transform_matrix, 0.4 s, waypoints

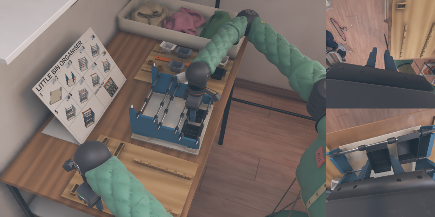R 542 -326 86, -1 2 -100, 33 94 1, 51. L 841 133 226, 0 1 -100, -62 -79 -1, 22. Camera 679 604 1105, -1 -69 -73, -100 2 0
right matrix: -0.944 0.329 -0.006 0.542 0.329 0.944 0.016 -0.326 0.011 0.013 -1.000 0.086; gripper: 0.051
left matrix: 0.787 -0.616 0.003 0.841 -0.616 -0.787 0.005 0.133 -0.001 -0.006 -1.000 0.226; gripper: 0.022

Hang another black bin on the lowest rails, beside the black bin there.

right matrix: -0.945 0.327 -0.004 0.542 0.327 0.945 0.013 -0.325 0.008 0.011 -1.000 0.069; gripper: 0.062
left matrix: 0.787 -0.617 0.003 0.841 -0.617 -0.787 0.005 0.133 -0.001 -0.005 -1.000 0.226
